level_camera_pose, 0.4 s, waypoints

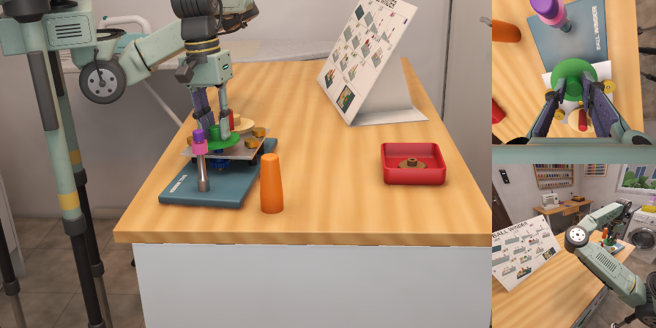R -81 373 1041, 7 100 -4, -88 8 47, 26. Base. Camera 473, -3 40 92, 100 6 0
R480593510507600496412508547026 B500500500

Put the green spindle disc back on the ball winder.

R480594510500600500412500547019
